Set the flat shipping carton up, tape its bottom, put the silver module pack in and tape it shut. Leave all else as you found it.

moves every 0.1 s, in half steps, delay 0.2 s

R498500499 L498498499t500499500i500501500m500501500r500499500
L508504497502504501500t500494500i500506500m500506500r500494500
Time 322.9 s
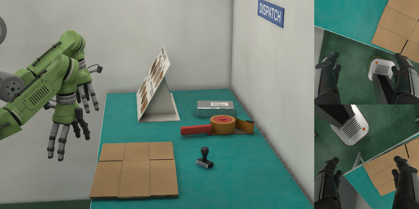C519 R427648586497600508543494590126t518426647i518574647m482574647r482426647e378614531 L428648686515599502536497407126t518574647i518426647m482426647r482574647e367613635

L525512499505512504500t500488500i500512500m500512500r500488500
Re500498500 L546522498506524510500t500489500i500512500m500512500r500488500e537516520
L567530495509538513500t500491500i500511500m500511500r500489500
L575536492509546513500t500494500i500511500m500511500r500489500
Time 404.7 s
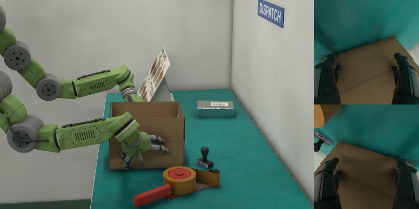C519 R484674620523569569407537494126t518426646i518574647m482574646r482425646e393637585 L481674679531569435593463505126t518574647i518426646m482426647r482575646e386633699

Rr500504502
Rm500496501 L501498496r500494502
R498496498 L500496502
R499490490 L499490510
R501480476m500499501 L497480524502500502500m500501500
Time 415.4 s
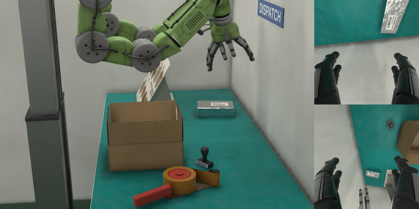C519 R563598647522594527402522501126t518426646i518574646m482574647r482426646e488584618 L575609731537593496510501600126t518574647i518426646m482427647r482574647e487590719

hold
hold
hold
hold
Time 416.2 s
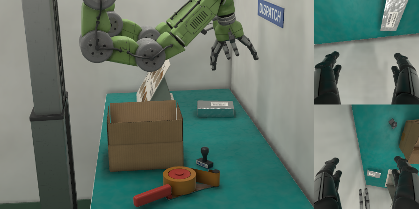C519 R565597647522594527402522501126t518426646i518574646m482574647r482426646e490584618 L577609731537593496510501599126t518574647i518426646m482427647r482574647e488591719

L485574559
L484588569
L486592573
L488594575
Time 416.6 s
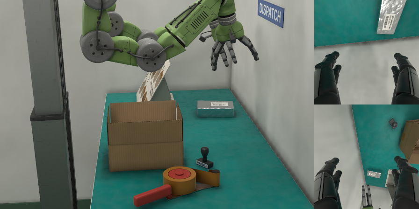C519 R564597647522594527402522501126t518426646i518574646m482574647r482426646e490584618 L575623742537593495510501599126t518574647i518426646m482427647r482574647e484597723

L488594575
L486594573502498498500
L486592571
L486592571
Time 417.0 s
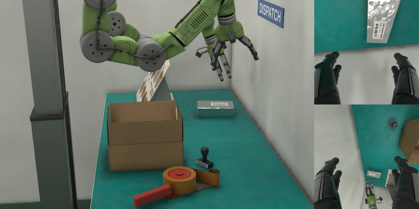C519 R565597647522594527402522501126t518426646i518574646m482574647r482426646e490584618 L573643758537593495510501599126t518574647i518426646m482427647r482574647e481600728

L486584567
L488564551
L492540533
L496518516
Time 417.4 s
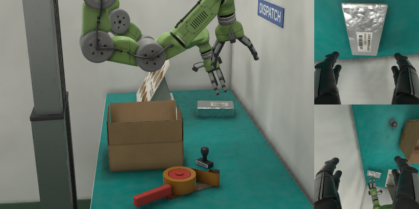C519 R565597647522594527403522501126t518426646i518574646m482574647r482426646e490584618 L570663773537593495510501600126t518574647i518426646m482427647r482574647e482600734

hold
L498496498502498500500
hold
L498498498
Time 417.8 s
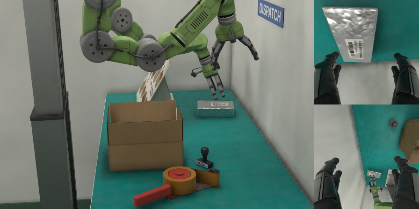C519 R565597647522594527402522501126t518426646i518574646m482574647r482426646e490584618 L570667776537593496509501600126t518574647i518426646m482427647r482574647e482599735

hold
hold
L498498496
hold
L498498496
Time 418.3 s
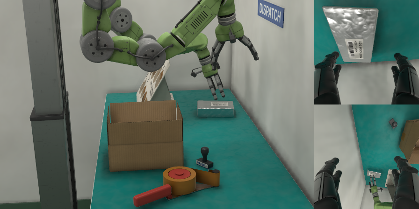C519 R565597647522594526402522501126t518426646i518574646m482574647r482426646e490584618 L570667776537593497509500600126t518574647i518426646m482427647r482574647e482599735

hold
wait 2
L492496495
L485496492
L475498487
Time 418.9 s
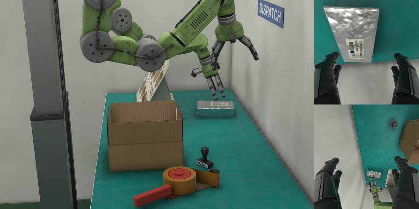C519 R565597647522594527402522501126t518426646i518574646m482574647r482426646e490584618 L570667776537593497509500600126t518574647i518426646m482427647r482574647e482600735

L472498485500498500500
L474500485
L481498490
hold
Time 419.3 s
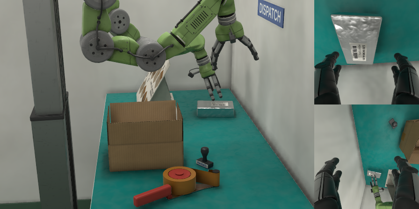C519 R565597647522594527402522501126t518426646i518574646m482574647r482426646e490584618 L565667773537593497508500600126t518574647i518426646m482427647r482574647e477603732

hold
hold
L498498496501500506500
L499496490501502512500
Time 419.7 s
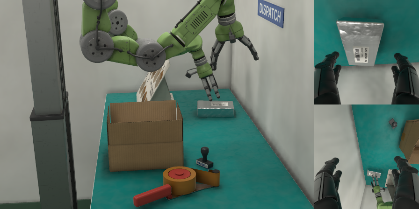C519 R565597647522594527402522501126t518426646i518574646m482574647r482426646e490584618 L563667772537593497508500600126t518574647i518426646m482427647r482574647e476604731

L504494486502502520500
L504494482503502527500
L504498482503504528500
L504504484503504527500
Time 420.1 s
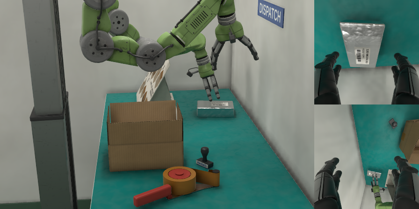C519 R564597647522594527403522501126t518426646i518574646m482574647r482426646e490584618 L563666771526596497509500600126t518574647i518426646m482427647r482574647e482600732

L501520488502502518500
L501536490501500510500
L501550494501500506500
L502556498t500497500i500503500m500503500r500497500
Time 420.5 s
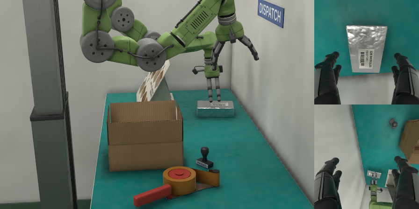C519 R565598647522594527402522501126t518426646i518574646m482574647r482426646e490584618 L564670768510600499511500599126t518574647i518426646m482427647r482574647e490595733

L500556498t500492500i500509500m500509500r500491500
L500548498t500489500i500512500m500512500r500488500
L500526498t500490500i500512500m500511500r500489500
Lt500492500i500512500m500511500r500489500
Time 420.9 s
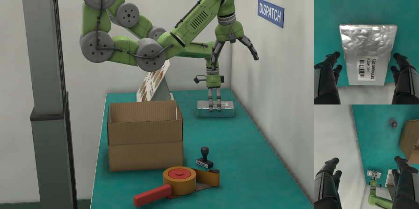C519 R565597647522594527403522501126t518426646i518574646m482574647r482426646e490584618 L564682767507600499511500599119t518568647i518433647m482433647r482568647e496590736

L496498498500500498500t500500501i500501500m500500499r500499500
Lt500493502i500518502m500518502r500482502
Lt500479503i500537500m500537500r500462501
Lt500467501i500552494m500552495r500447495
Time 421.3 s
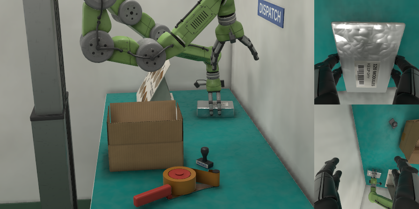C519 R565597647522594527402522501126t518426646i518574646m482574647r482426646e490584618 L565685767508600499511500599108t518563647i518439646m482439646r482563646e497590736

Li500551494
hold
L498492498r500448495
L498482498
L498458498
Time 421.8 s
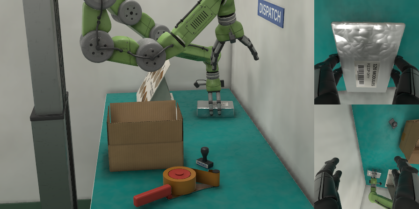C519 R565597647522594527402522501126t518426646i518574646m482574647r482426646e490584618 L565685767508600499511501599104t518561648i518441647m482441647r482561647e496590736

L500434500
L498420500
L498408498
L500406498
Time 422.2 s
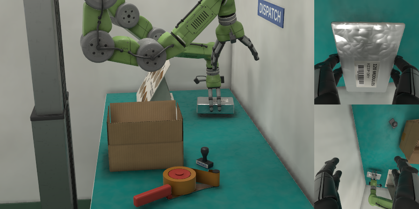C519 R565598648522594526402522501126t518426646i518574646m482574647r482426646e490584618 L565676768508600499511500599104t518561648i518441647m482441647r482560647e492594734

L500414498
L500432500
L500450500
L500470500
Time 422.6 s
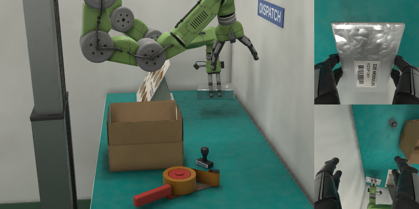C519 R565597647522594527402522501126t518426646i518574646m482574647r482426646e490584618 L564659767509600499511500599104t518561648i518441647m482441647r482560647e490594733

hold
L498490498
hold
L499492494
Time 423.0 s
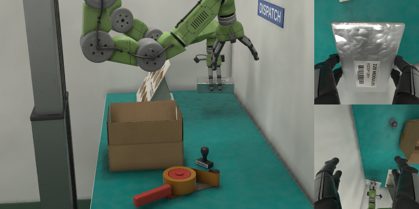C519 R565597648522594526402522501126t518426646i518574646m482574647r482426646e490584618 L565655768508600499511500599104t518561648i518441647m482441647r482560647e490593733

L498488480
L501480458500498500500e496512481
L502472426500496500500
L503464400500494500500
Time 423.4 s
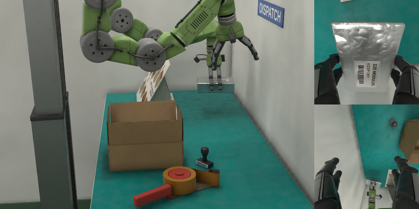C519 R565597648522594526402522501126t518426646i518574646m482574647r482426646e490584618 L565654765508600499511500599104t518561648i518441647m482441647r482560647e489594731

L505458384500492500500
L506458378500492500500
L506458378500492500500
L506458378498492500500
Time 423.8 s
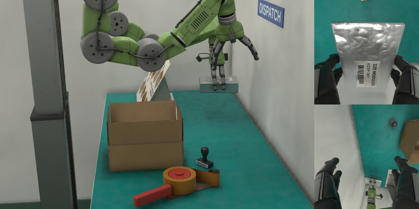C519 R565597647522594526402522501126t518426646i518574646m482574647r482426646e490584618 L566647744509600500505500600104t518561648i518441647m482441647r482560647e487597720

L506458378498492502500
L505458380498494502500
L506458378498494500500
L506456378500492500500
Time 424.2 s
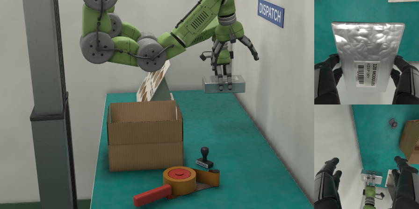C519 R565597647522594526402522501126t518426646i518574646m482574647r482426646e490584618 L568639718508600501499499600104t518561648i518441647m482441647r482560647e487594710

L505458382500492500500
L504460392498494500500
L503468416498496500500
L500478444498496500500
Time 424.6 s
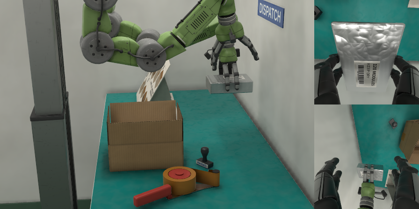C519 R565597647522594527402522501126t518426646i518574646m482574647r482426646e490584618 L569632692509600502493499600104t518561648i518441647m482441647r482560647e490589701

L499486474
hold
hold
hold
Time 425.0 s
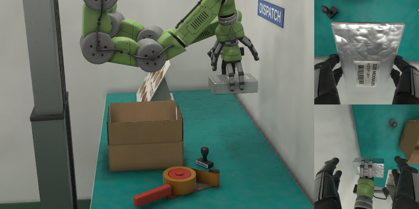C519 R565598647522594527402522501126t518426646i518574646m482574647r482426646e490584618 L570628682509600501491500600104t518561648i518441647m482441647r482560647e492586697

hold
hold
L496494500
hold
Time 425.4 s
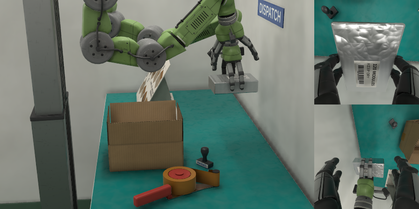C519 R565597647522594527402522501126t518426646i518574646m482574647r482426646e490584618 L570628682509600501491500600104t518561648i518441647m482441647r482560647e492586697

L496494502
hold
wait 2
B498499500
B490498500
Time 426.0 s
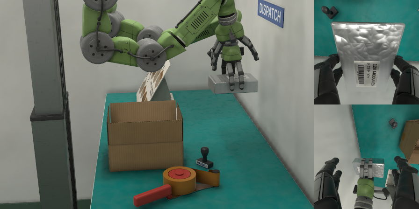C519 R565597647522594527402522501126t518426646i518574646m482574647r482426646e490584618 L570628682509600501491500600104t518561648i518441647m482441647r482560647e491587698

B480495499
B470492499
B460490499
B451488499
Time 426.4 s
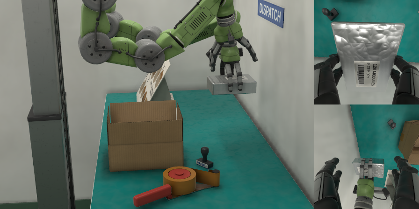C519 R561598645521594526402521502126t518426646i518574646m482574647r482426646e482584615 L566629680508600500491500600104t518561648i518441647m482441647r482560647e484587695

B445486498
B441485498
B437484499
B436484499
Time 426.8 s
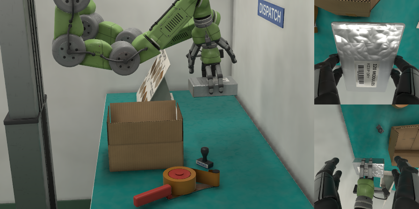C519 R538597636522594526403522502126t518426646i518574646m482574647r482426646e460584606 L543628671509600501492500600104t518561648i518441647m482441647r482560647e462587686

B435484498
B437484498
B441485498
B446486499
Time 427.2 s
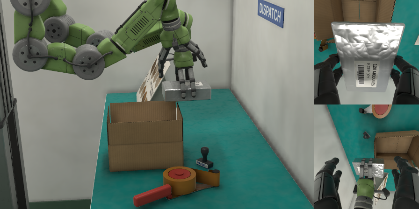C519 R511598626522594526402522503126t518426646i518574646m482574647r482426646e433584596 L517628661508600501492500600104t518561648i518441647m482441647r482560647e435587676

B453488499
B461490499
B471493499
B481495499
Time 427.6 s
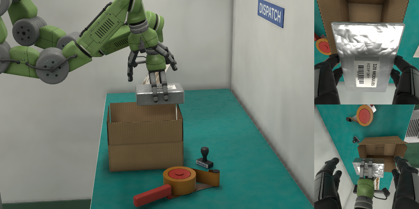C519 R489597617522594526403522503126t518426646i518574646m482574647r482426646e413584589 L494628652509600501492500600104t518561648i518441647m482441647r482560647e415586668

B491498500
hold
hold
hold
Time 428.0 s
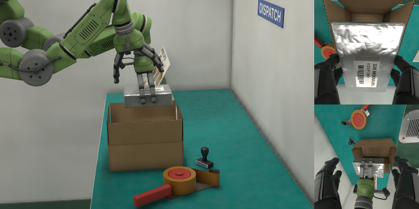C519 R482597614522594526403522503126t518426646i518574646m482574647r482426646e408584587 L488628649509600501493500600104t518561648i518441647m482441647r482560647e410586666

hold
hold
hold
Lt500470501i500552494m500551494
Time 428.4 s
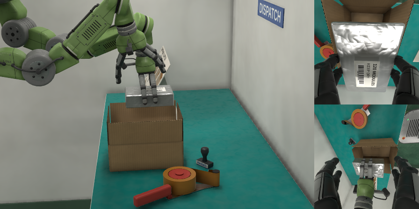C519 R483598615522594526402522503126t518426646i518574646m482574647r482426646e407584587 L489628650509600500493500600104t518561648i518441647m482441647r482560647e410587666

hold
hold
L498514502
L496534502500502500500
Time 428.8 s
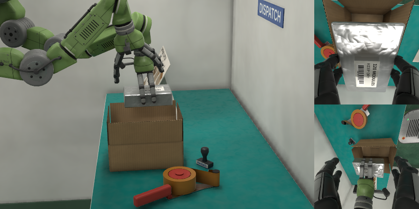C519 R482597615522594526403522503126t518426646i518574646m482574647r482426646e407584587 L488628650509600501493500600104t518561648i518441647m482441647r482560647e410587666

L496560500
L496580500
L496592500
L498592502
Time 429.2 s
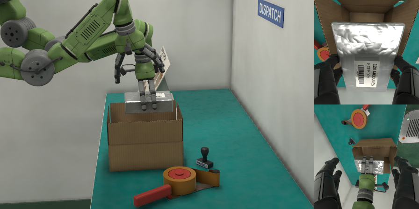C519 R483597615522594526403522503126t518426646i518574646m482574647r482426646e407584587 L488639650508600501493500600104t518561648i518441647m482441647r482560647e409591667

L498592502
L496592500
L496582500
L496572500
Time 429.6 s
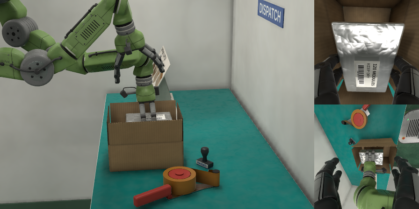C519 R483598615522594526403522503126t518426646i518574646m482574647r482426646e407584587 L489661650508600501494500600104t518561648i518441647m482441647r482560647e408596667

L496558500
L496548500t500479502i500540498m500539498r500460499
L498536500t500493501i500514501m500513501r500486501
L498528500t500501500i500499500m500499500r500501500
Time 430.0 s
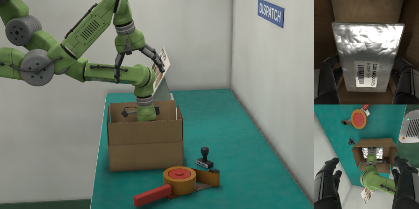C519 R483597615522594526403522503126t518426646i518574646m482574647r482426646e407584587 L488677650508600501494500600104t518561648i518441647m482441647r482560647e410598667

L498514500t500501500i500499500m500499500r500501500
L496504502t500501500i500499500m500499500r500502500
L496498502t500502500i500499500m500499500r500502500
L496492500t500505500i500494500m500494500r500505500
